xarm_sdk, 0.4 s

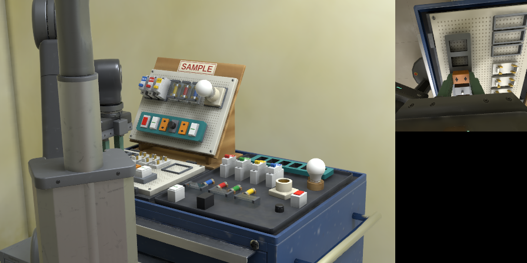R 531 -195 54, 0 0 -100, 54 -84 1, 35. Base. Camera -986 140 547, 90 -34 -26, -36 -93 -2
arm.set_servo_cartesian([531.2, -194.5, 54.1, 179.7, -0.1, 33.0])
arm.set_gripper_position(268)
base.move(0.0, 0.0, 0.0)

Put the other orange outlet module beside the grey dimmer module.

arm.set_servo_cartesian([529.9, -194.0, 36.2, 179.9, 0.0, 32.9])
arm.set_gripper_position(3)
base.move(-0.1, 0.2, 0.0)
